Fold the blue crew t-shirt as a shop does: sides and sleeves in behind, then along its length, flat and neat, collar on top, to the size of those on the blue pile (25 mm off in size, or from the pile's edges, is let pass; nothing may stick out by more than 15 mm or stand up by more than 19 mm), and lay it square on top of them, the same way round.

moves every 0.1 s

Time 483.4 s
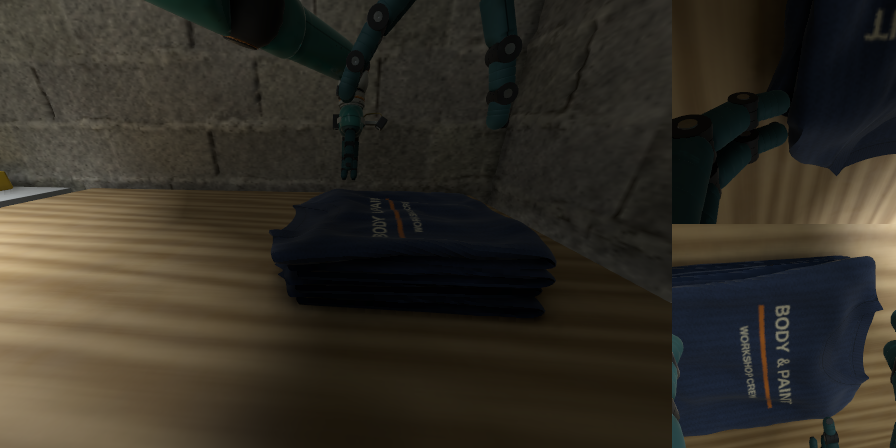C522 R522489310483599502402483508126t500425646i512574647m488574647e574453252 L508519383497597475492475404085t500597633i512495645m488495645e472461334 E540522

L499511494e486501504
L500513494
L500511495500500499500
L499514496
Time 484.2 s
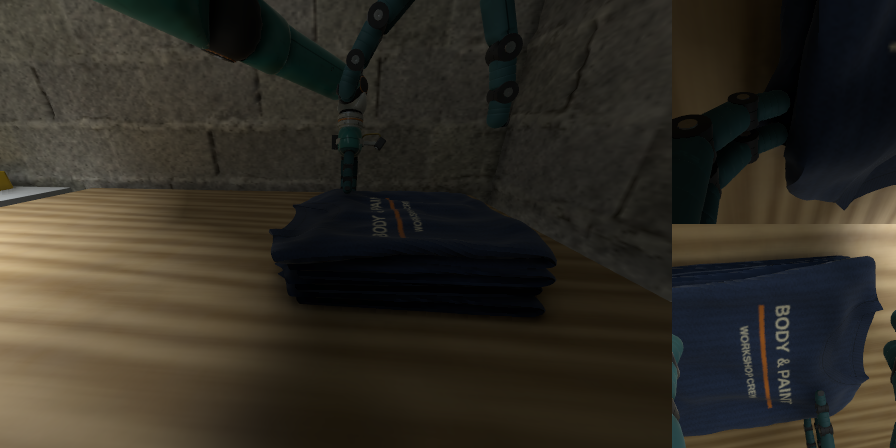C522 R522489311483599502402483508126t500425646i512574647m488574647e574453252 L507530380498597474492474404085t500597633i512495645m488495645e465464336 E540522

L500512498
L500510498
L500508497
L499507495
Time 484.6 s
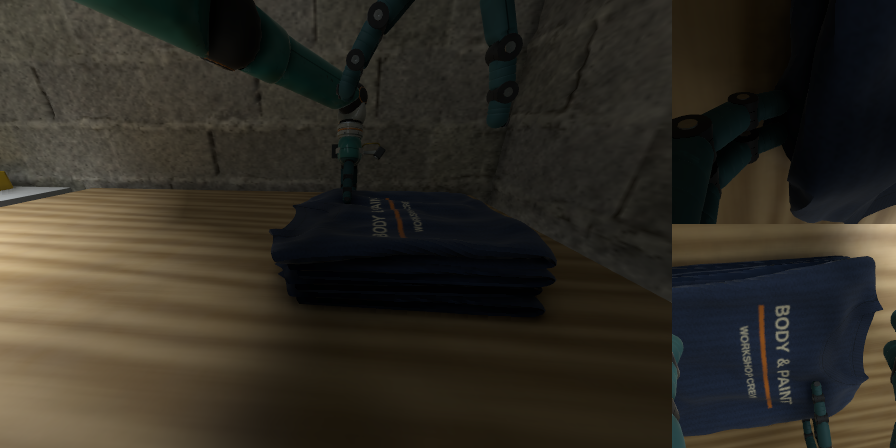C522 R522489311483599502402483508126t500425646i512574647m488574647e574453252 L507535379498597474492474404085t500597633i512495645m488495645e464466336 E540522

L499504496
L499503498
hold
hold
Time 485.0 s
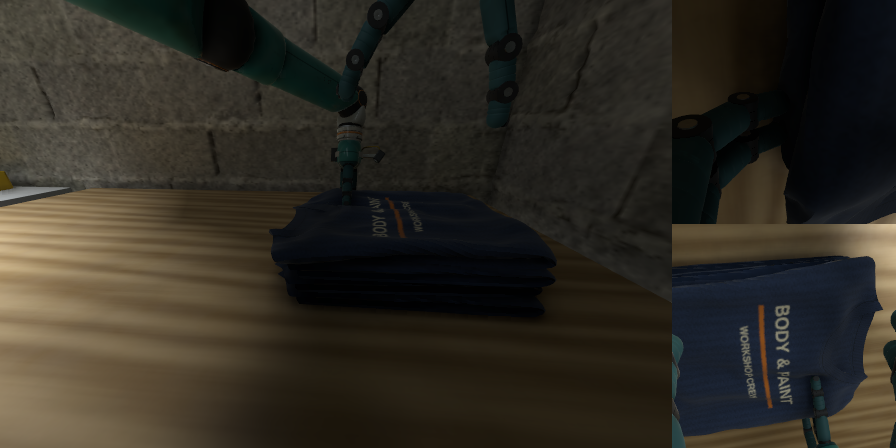C522 R522489311483599502402483508126t500425646i512574647m488574647e574453252 L507536378498597474492474404085t500597633i512495645m488495645e462466336 E540522

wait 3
L501500499
L500499498
L500498497
L500498496
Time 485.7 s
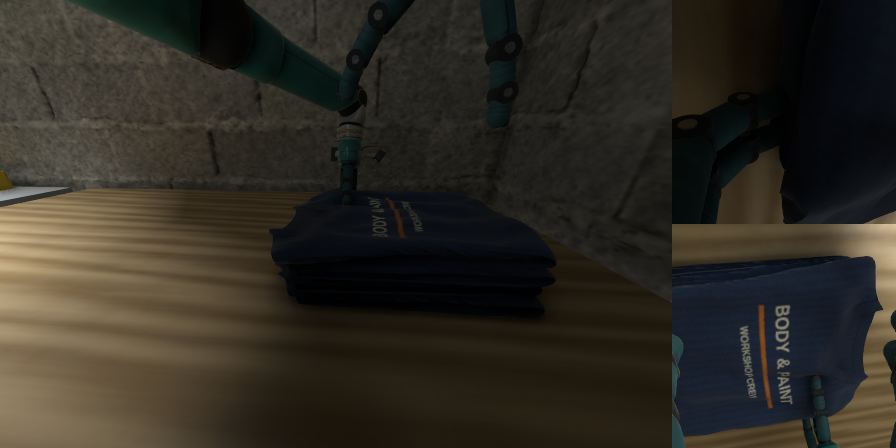C522 R522489311483599502402483508126t500425646i512574647m488574647e574453252 L507536377498597474492474404085t500597633i512495645m488495645e461466336 E540522

L500497497
L500495497
L500494498
L500493499
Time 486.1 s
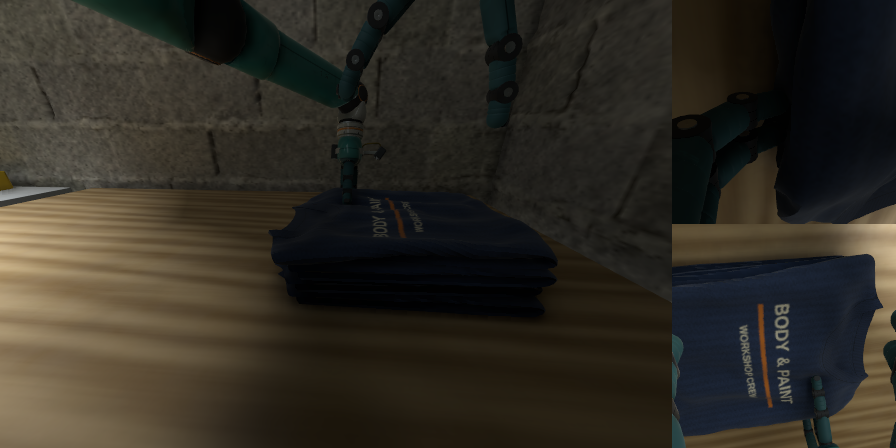C522 R522489311483599502402483508126t500425646i512574647m488574647e574453252 L507534376498597474492474404085t500597633i512495645m488495645e460464336 E540522

L499492499
L499492499
L500494498
L501495497
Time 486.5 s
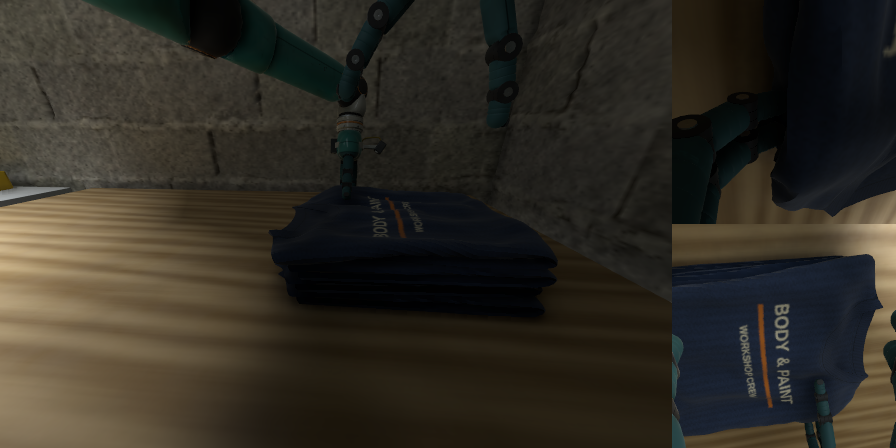C522 R522489311483599502402483508126t500425646i512574647m488574647e574453252 L507531375498597474492474404085t500597633i512495645m488495645e458462337 E540522

L500495497
L500496498
L500497499
L500498499
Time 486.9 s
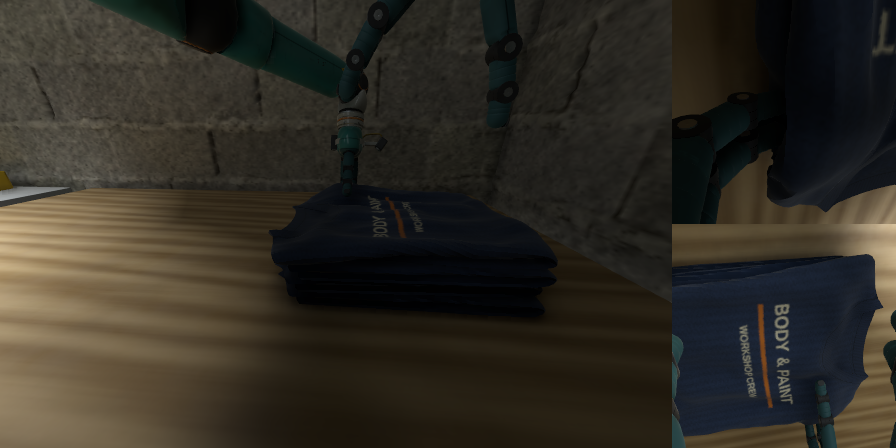C522 R522489311483599502402483508126t500425646i512574647m488574647e574453252 L507529375498597474492474404085t500597633i512495645m488495645e457461337 E540522

hold
hold
hold
L500500499
L500499497
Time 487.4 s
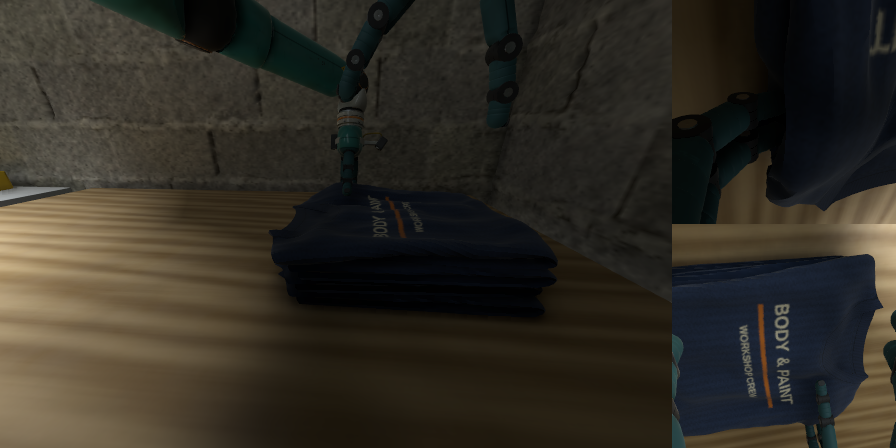C522 R522489311483599502402483508126t500425646i512574647m488574647e574453252 L507529374498597474492474404085t500597633i512495645m488495645e457461337 E540522

L499498496
L499498495
L500499494
L500500494
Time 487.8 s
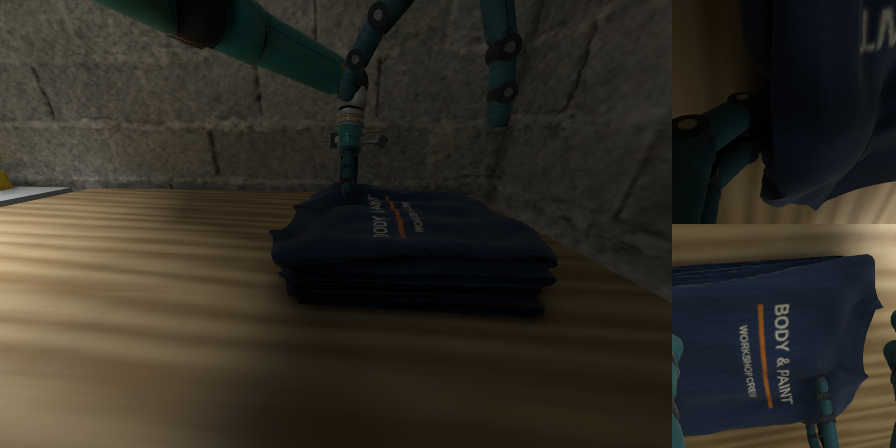C522 R522489311483599502402483508126t500425646i512574647m488574647e574453252 L507528372498597475492474404085t500597633i512495645m488495645e455460337 E540522

L500500494
L499500494
L499500495
L500500497
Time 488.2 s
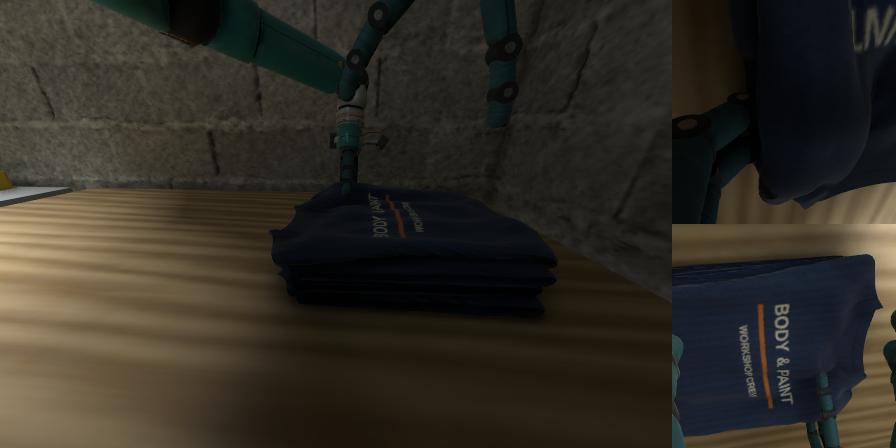C522 R522489311483599502402483508126t500425646i512574647m488574647e574453252 L506528370498597475492474404085t500597633i512495645m488495645e452459337 E540522

L500500499
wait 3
L500499499
L500497500
L500495501
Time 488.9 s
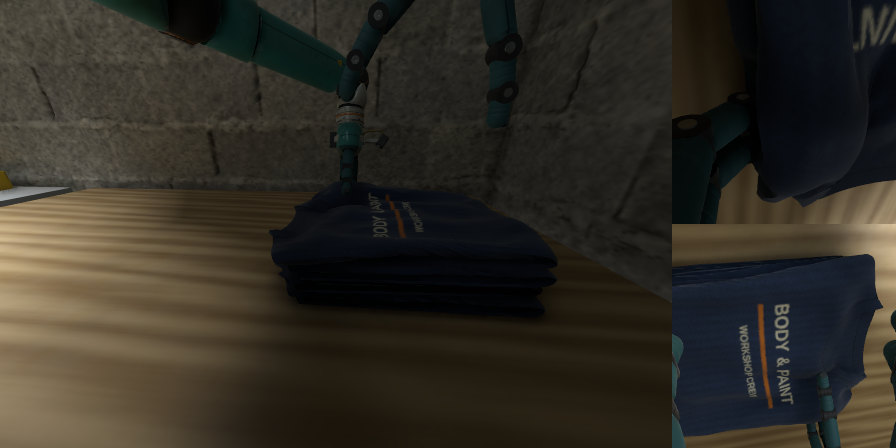C522 R522489311483599502402483508126t500425646i512574647m488574647e574453252 L506527369498597474492474404085t500597633i512495645m488495645e452459337 E540522

L500494501
L501493502
L501494505
L501495509
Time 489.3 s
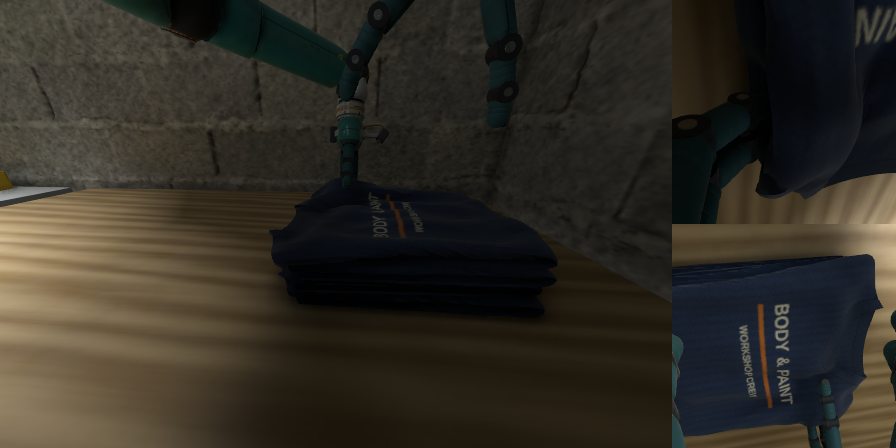C522 R522489311483599502402483508126t500425646i512574647m488574647e574453252 L507525371498597474492474404085t500597633i512495645m488495645e453458337 E540522

L501496512
L501496514
L501496515
L500496515
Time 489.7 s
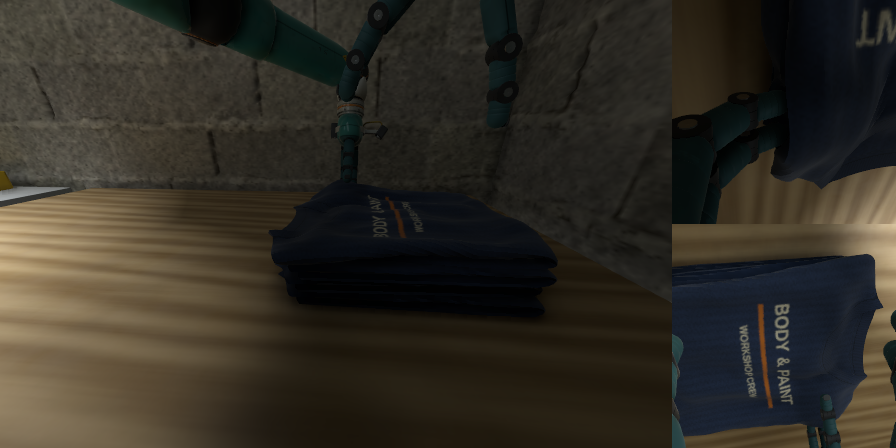C522 R522489311483599502402483508126t500425646i512574647m488574647e574453252 L507523377498597474492474404085t500597633i512495645m488495645e459459336 E540522

L501496514
L501495511501500500500
L502493508502500500500
L501492506502500500500
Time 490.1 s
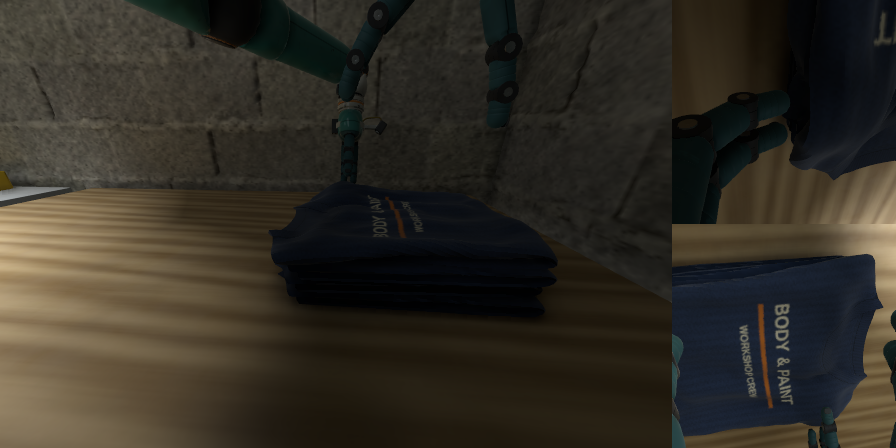C522 R522489311483599502402483508126t500425646i512574647m488574647e574453252 L508521382498597475492475403085t500597633i512495645m488495645e465460335 E540522

L502492504502500500500
L502492503502500500500
L501492502502500500500
L501492502502500500500
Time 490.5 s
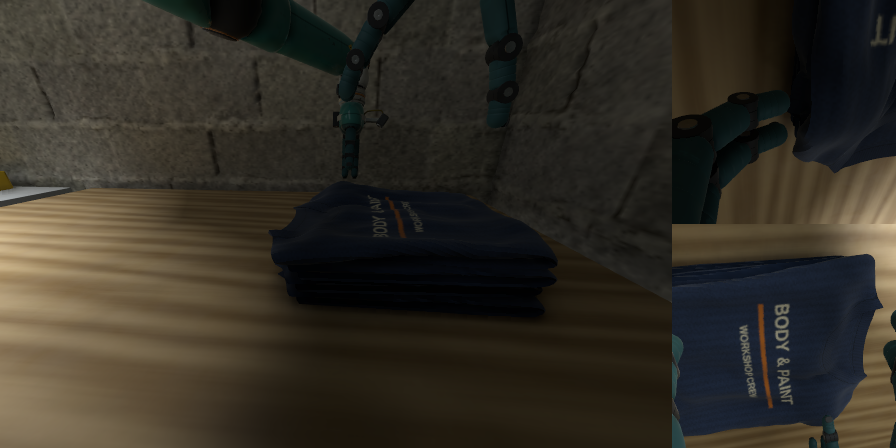C522 R522489311483599502402483508126t500425646i512574647m488574647e574453252 L508518383498597478492478403085t500597633i512495645m488495645e466458335 E540522

L501493501
L501496500
L501498500
hold
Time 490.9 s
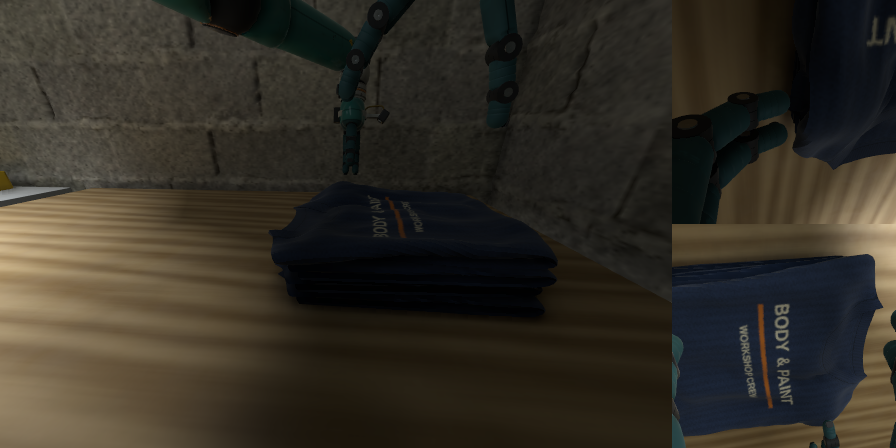C522 R522489311483599502402483508126t500425646i512574647m488574647e574453252 L509515383498598479492479403085t500597633i512495645m488495645e466457335 E540522

L500499500
hold
L500500500501500500500
hold
